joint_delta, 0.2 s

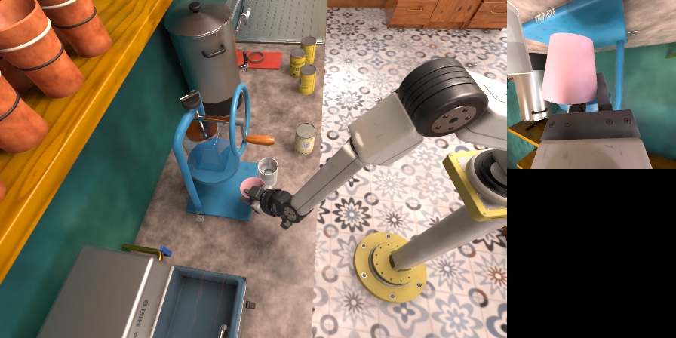R joints -1 58 99 55 -39 -28, 680 -85 896, 66 -50 -56, 57 82 -7, 14. Camera 630 240 1566, 3 -52 -85, -99 8 -8

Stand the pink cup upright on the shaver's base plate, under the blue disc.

R483561419602451401496
